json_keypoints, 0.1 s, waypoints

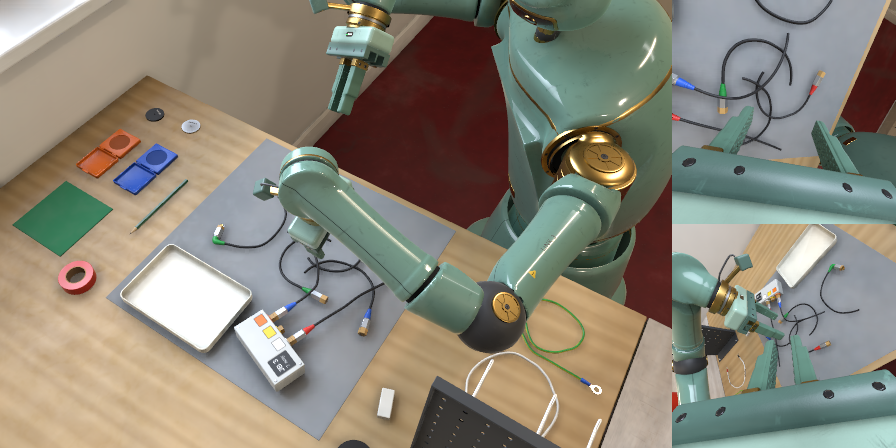R 550 107 241, 34 66 -67, 48 -73 -48, 18. L 574 255 105, -14 -31 -94, -54 -77 34, 73. Camera 594 825 885, -3 -60 -80, -100 5 0
{"right": {"points": [509.5, 27.8, 321.1, 541.2, 121.3, 250.4, 559.6, 93.3, 231.9]}, "left": {"points": [591.0, 292.5, 218.1, 548.9, 219.4, 121.0, 599.2, 291.2, 89.7]}}

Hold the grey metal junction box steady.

{"right": {"points": [533.4, 70.2, 312.1, 576.7, 157.0, 238.9, 588.8, 126.2, 219.6]}, "left": {"points": [623.9, 339.5, 205.0, 573.2, 291.8, 96.8, 633.9, 359.8, 78.4]}}
